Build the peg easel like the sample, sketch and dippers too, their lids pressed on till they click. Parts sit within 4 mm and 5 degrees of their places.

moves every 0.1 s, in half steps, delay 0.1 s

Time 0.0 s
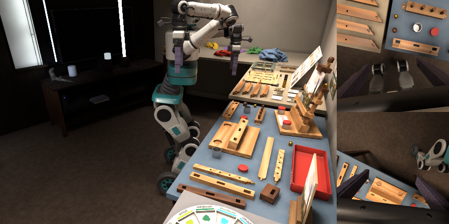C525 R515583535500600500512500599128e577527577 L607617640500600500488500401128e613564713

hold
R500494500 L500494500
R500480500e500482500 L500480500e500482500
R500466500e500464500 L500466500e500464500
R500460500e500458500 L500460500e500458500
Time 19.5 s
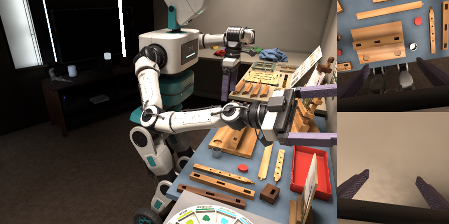C525 R597556359574469441547460579128e486598440 L571608513500600500453500412128e603554579

R417492505510500536500
R429502528512500536500
R442512549517500536500
R446514565519498535500
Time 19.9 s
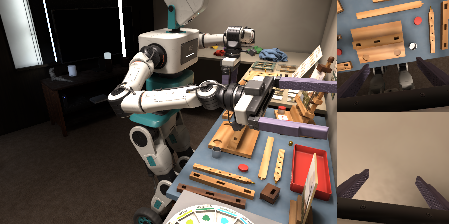C525 R580554361578494438557468575128e459573436 L571608513500600500453500412128e603554579

R452514575519496535500
R458514583519496535500
R460512587518494534500
R458508588518494534500
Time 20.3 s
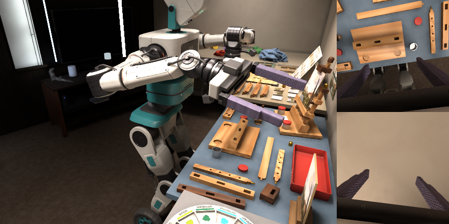C525 R569558378577524441564473572128e448564440 L571608513500600500453500412128e603554579

R455508587518496534500
R457506581517496532500
R466504568514496527500
R477502551510496519500
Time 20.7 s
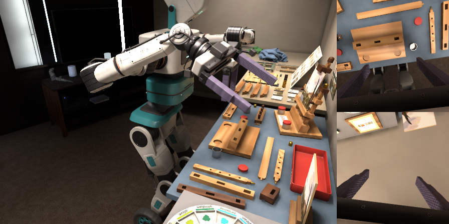C525 R559560397569549447568480571128e447563440 L571608513500600500453500412128e603554579

R489500526506498511500
R497496508
hold
hold
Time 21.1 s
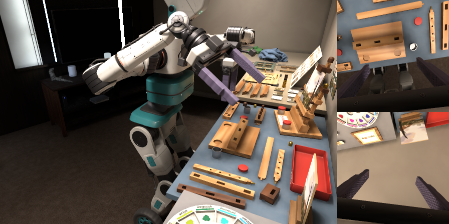C525 R556560402566556450568482571128e448563439 L571608513500600500453500412128e603554579

hold
hold
R502498499
R504498498
hold
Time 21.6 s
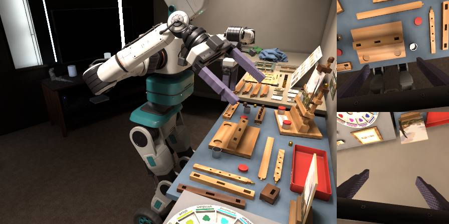C525 R557560402567556450568482571128e449564439 L571608513500600500453500412128e603554579

hold
hold
R499514512506498508460 L514510527
R499528523512496519460 L530522557
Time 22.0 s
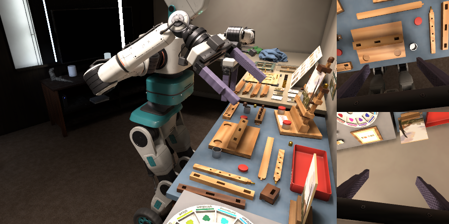C525 R557561402566558452568482571128e451564439 L572608515500600500453500412128e605555581

R502538533515494524460 L543530577
R499544537515492528500 L546532587
R497546538517492532460 L546534591
R498546539519492531460 L549534592
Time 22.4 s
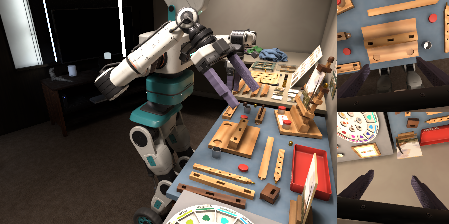C525 R556570410554576463567488573085e462567435 L582616533500600499453499412128e612561602

R498548539519494531461 L549534594
R496546540517494532500 L547534593
R496548540516492530500e545496495 L549534592
R496550540518492529500e532488497 L549536592
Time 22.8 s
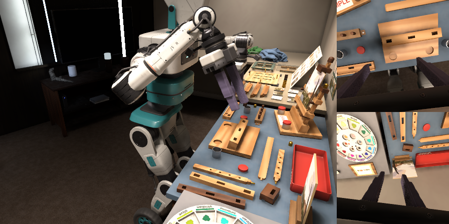C525 R556581419536590477565493575046e474568433 L593623554500600499453499412128e614566626

R495554539519492531500e528488497 L547534593
R495558539519492531500e528488497 L549534592
R494562540518492529500e526490498 L548534590
R495564541518492529500 L548534590
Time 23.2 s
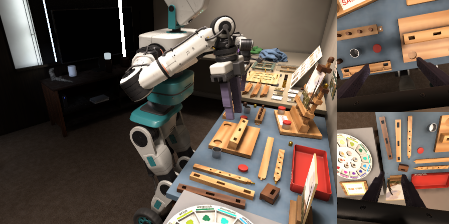C525 R555594428515598492562497579046e480566433 L604631575500600499453499412128e607569650

R494570540518492529500 L548534590
R495574539518492529500 L547534588
R495576539519492531500 L538528573
R495580539517492532500e532480501 L528520553
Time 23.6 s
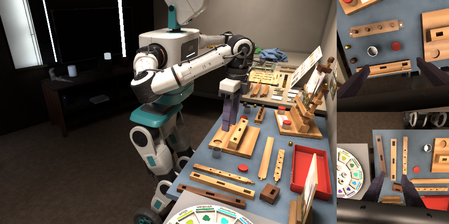C525 R554610437492600506557500582046e489570433 L613638593500600499453499412128e596570667

R495584539516492530500e529452503 L515510528e487502514
R493586538518494529500e540482506 L505502509e498496501
R495590537518494529500e551522511
R495594537518492529500e560530516
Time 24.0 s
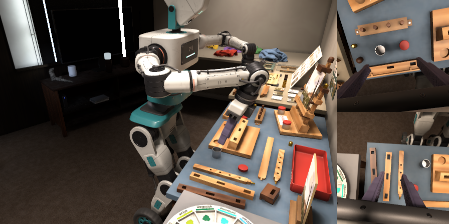C525 R553629445469593518552501585046e499567435 L615639597500600500453500412128e594570669

R495592539518492529500e566528522
R495588539518492529500
R495588537517492527500
R495586534516492526500
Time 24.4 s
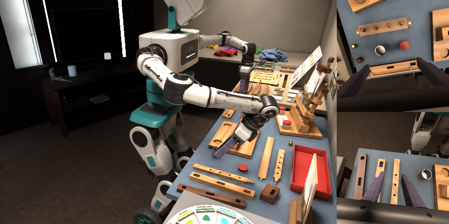C525 R551649454447580527546501589046e515576442 L615639597500600500453500412128e594570669

R498572522509496518500
R498554510504498507500
R499530503
hold
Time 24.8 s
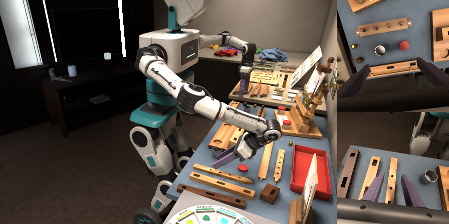C525 R551661457440574530544500590046e522585448 L615639597500600500453500412128e594570669

hold
hold
R501514497498500501500
R503530496
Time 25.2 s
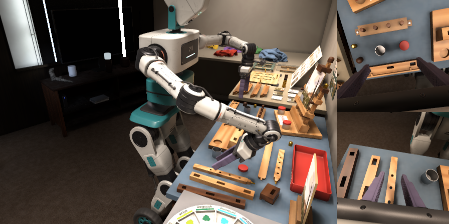C525 R551662457440574529544500590046e522585448 L615639597500600500453500412128e594570669

R502534499
R501530502
R501526502
R500524500
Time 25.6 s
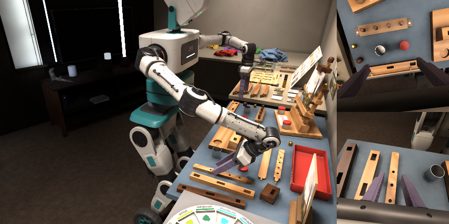C525 R551669457439574529544501590046e525589451 L615639597500600500453500412128e594570669

hold
R500504500
R500500500499500498460
R500500500500500500460
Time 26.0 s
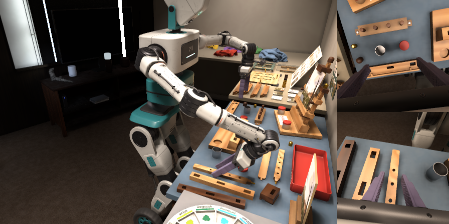C525 R551671457440574529544501590046e525590452 L615639597500600500453500412128e594570669

R502500499500500500460
hold
R500500500500500500462
hold
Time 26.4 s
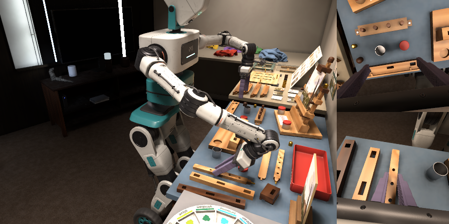C525 R551671456440574529544501590023e525590452 L615639597500600500453500412128e594570669

R500496500
R501472502499500498500
R505446504498500496500e480464475
R511432512494500489500e468450465
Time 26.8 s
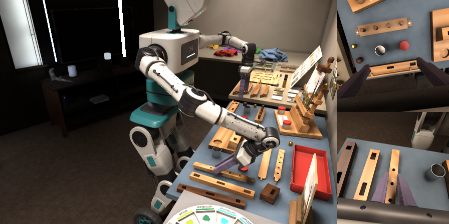C525 R552665457441576528544501590023e523586449 L615639597500600500453500412128e594570669

R519430524491500480500e463446461
R528434532488500473500
R533442537486500469500
R537446539485500467500
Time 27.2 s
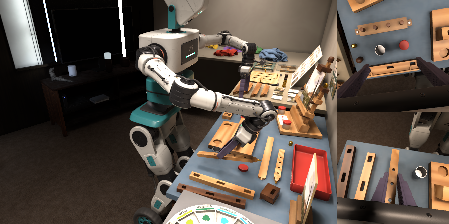C525 R558651463457588520544501590023e514575441 L615639597500600500453500412128e594570669

R537446539485502467500
R536448538484502465500
R536452538484500465500
R537456539485500467500
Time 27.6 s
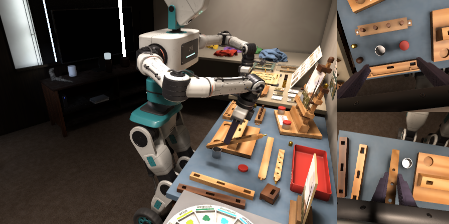C525 R567638473485599506545501589023e509569438 L615639597500600500453500412128e594570669

R536460538485500467500
R537462537485500467500
R537466539484500465500
R537470539484500465500e512480505
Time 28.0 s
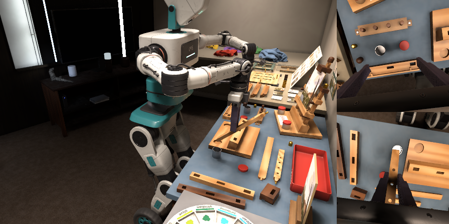C525 R574631481508600495545501589023e509565438 L615639597500600500453500412128e594570669

R536472538485500467500
R536474538485500467500
R537476537484500465500
R537476539484500465500
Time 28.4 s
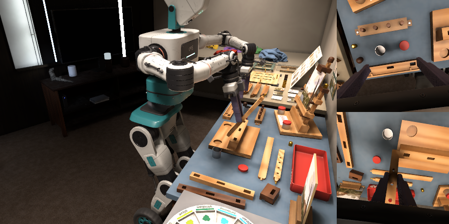C525 R582625489533593483546500589023e514562441 L615639597500600500453500412128e594570669

R533478537485500467500
R524492528487500475500
R513508520492500484500
R506510511
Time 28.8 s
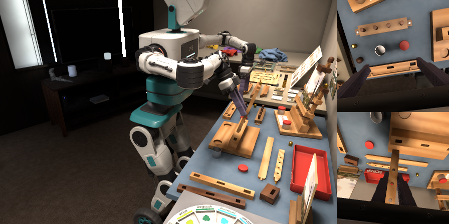C525 R588623496550582474546500589023e522563445 L615639597500600500453500412128e594570669

hold
hold
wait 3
R498500501
hold
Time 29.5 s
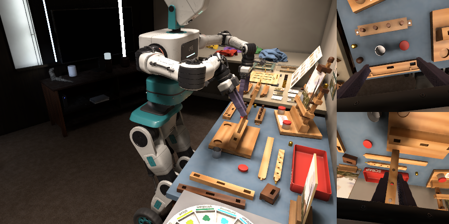C525 R588624496551582474546500589023e522563445 L615639597500600500453500412128e594570669

hold
hold
R493522504499500498500
R488544507e506518503
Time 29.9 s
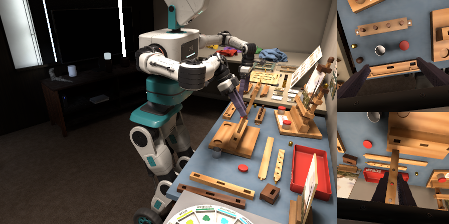C525 R587626496551582474546500589023e523564445 L615639597500600500453500412128e594569669

R488546507
R492536506
R493528504
R495522503
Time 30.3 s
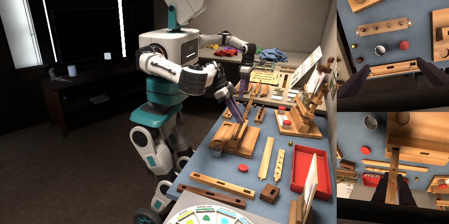C525 R585634497551582474546500589023e523569446 L615639597500600500453500412128e594569669

R493528504
R493536504
R493536504
R495528503
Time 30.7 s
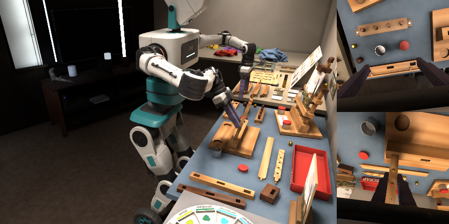C525 R583641498551582474546500589023e524573447 L615639597500600500453500412128e594569669

R496516502
hold
hold
R500500500500500500500
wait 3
R500500500500500500515
hold
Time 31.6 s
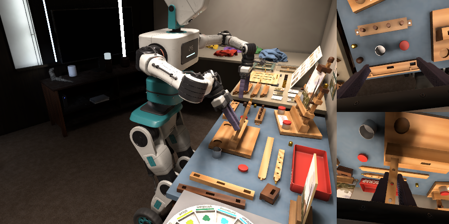C525 R583643498552581473546500589023e524575447 L615639597500600500453500412128e594569669

hold
hold
hold
R491486505
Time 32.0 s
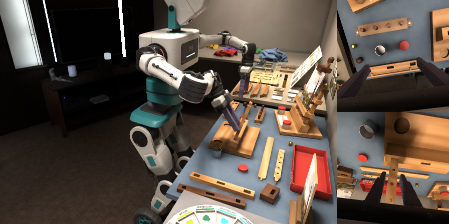C525 R583643499552581473546500589038e524575447 L615639597500600500453500412128e594569669

R478468509501500502500
R470470498501494506500
R470488477502486512500
R470508457503478519500
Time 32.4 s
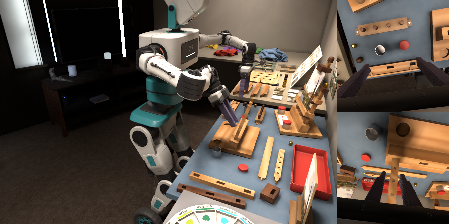C525 R577638497549584477541501591038e519571443 L615639597500600500453500412128e594569669

R469520442505474522500
R460520433505472522500e390478459
R449512425505472522500e383474467
R438504422505474522500e381480477
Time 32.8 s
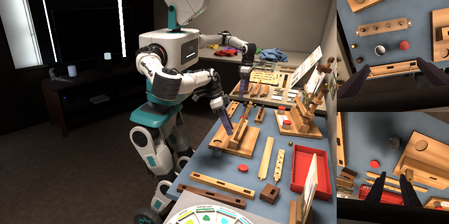C525 R568641483538592489521503598038e495566434 L615639597500600500453500412128e594569669

R431496421504476520500e383486489 Le502496499
R429492422501476520500e391490499
R429492425501476520500
R440494437502480517500
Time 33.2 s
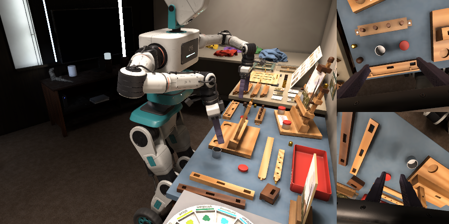C525 R553640466525597498503501600038e470564433 L615639597500600500453500412128e594569669

R456496451503484514500
R475496470
hold
R497500499
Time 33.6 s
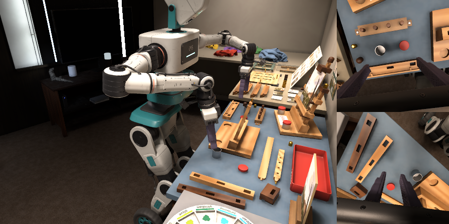C525 R547639459519598501495500600038e463564435 L615639597500600500453500412128e594569669

hold
R500502500
B500500508
B500500525
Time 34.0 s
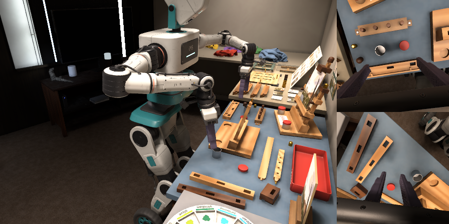C525 R547639459519598501495500600038e464564434 L615639598500600500454500411128e593569670

B500500542
L500500504 B500500553
R503500501500498500500 B500500556
B500500550
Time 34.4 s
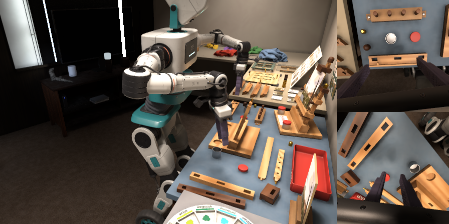C525 R564639468519598504479500598038e485564431 L609639616500600500468500405128e577569683

B500500536
R498500499 B500500517
L501500496
R498500499
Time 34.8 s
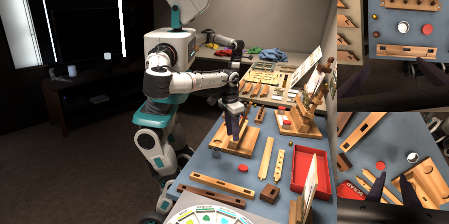C525 R570639473518598505472500596038e494564430 L606639623500600500474500403128e569569688

hold
hold
R520506499503492495508
R542514495508482490500
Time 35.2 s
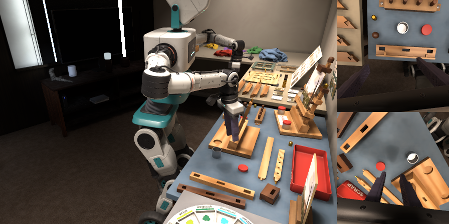C525 R572640473520598507470500595038e494564430 L606639622500600500474500403128e570569688

R559520495511476487500
R567522495512472484500
R571522495514470484500
R571522495514470484500
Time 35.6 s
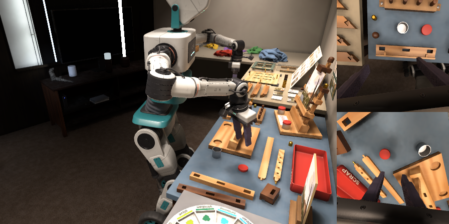C525 R586645471527594521451495587046e499566431 L606639622500600500474500403128e569569688

R571522494512470482500
R569522494512472482500
R567520495512472482500
R567520495512470482500e555518512
